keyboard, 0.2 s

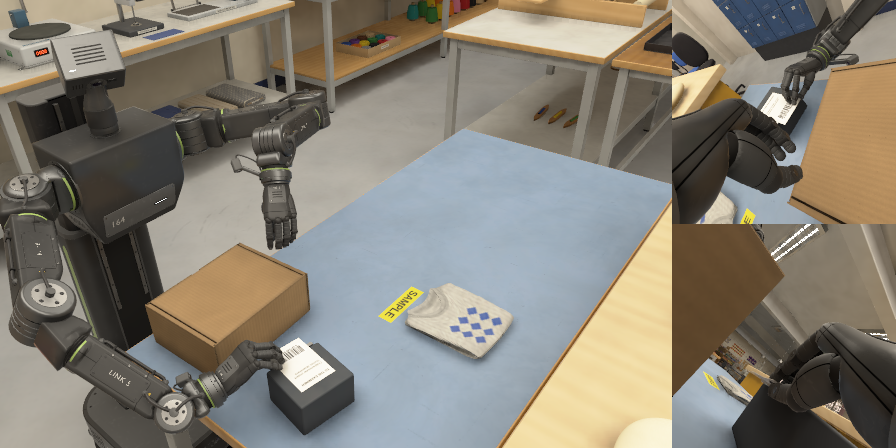R -149 803 788, 73 47 50, 39 -88 26, 0, tips 13 33 104, 17 43 106, 3 44 105, -10 43 103, -23 39 92. L -157 681 991, -9 100 -1, -18 0 98, 14, tips 12 -26 104, 18 -52 106, 3 -53 105, -11 -52 102, -23 -55 91. Base. Camera 882, -2 55 84, 100 4 0

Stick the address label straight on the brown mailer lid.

R> r2
